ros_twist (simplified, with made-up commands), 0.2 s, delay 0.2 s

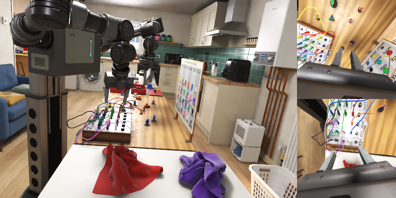R 462 -150 999, -25 24 -94, 71 71 -1, 69. L 434 235 1042, 3 -4 -100, 77 64 0, 26. Base. Camera 908 -865 1215, -37 90 -23, 91 40 10

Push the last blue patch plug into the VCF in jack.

finished: true
